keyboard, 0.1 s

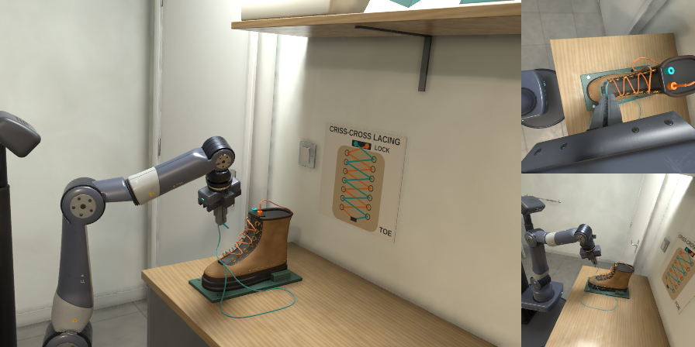R -85 421 1316, 4 90 43, 72 -32 61, 4. Base. Camera 642, 1 21 98, 100 -6 0

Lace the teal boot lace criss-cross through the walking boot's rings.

> f9 x3
